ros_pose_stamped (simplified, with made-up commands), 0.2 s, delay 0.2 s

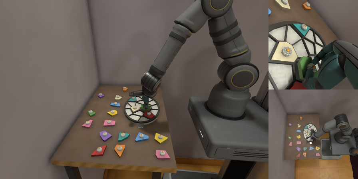R 389 -76 881, 0 1 -100, 5 -100 -1, 6, tips 14 25 90, 15 51 92, 6 37 58. Base. Camera 383 513 1289, 9 -88 -47, -99 -10 -1
pose: {position: {x: 0.3886, y: -0.0765, z: 0.8812}, orientation: {x: -1.000, y: -0.026, z: -0.001, w: 0.004}}
gripper: {position: 0.0063}
thumb: {thumb_x: 0.0144, thumb_y: 0.0248, thumb_z: 0.0901}
index: {index_x: 0.0150, index_y: 0.0507, index_z: 0.0917}
middle: {middle_x: 0.0057, middle_y: 0.0367, middle_z: 0.0580}
base: {forward: 0.0000, left: 0.0000, turn_left: 0.000}

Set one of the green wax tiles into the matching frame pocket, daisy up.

pose: {position: {x: 0.3903, y: -0.0768, z: 0.8741}, orientation: {x: -1.000, y: -0.022, z: 0.004, w: 0.000}}
gripper: {position: 0.0038}
thumb: {thumb_x: 0.0144, thumb_y: 0.0255, thumb_z: 0.0896}
index: {index_x: 0.0150, index_y: 0.0479, index_z: 0.0906}
middle: {middle_x: 0.0057, middle_y: 0.0366, middle_z: 0.0586}
base: {forward: 0.0001, left: -0.0002, turn_left: 0.000}
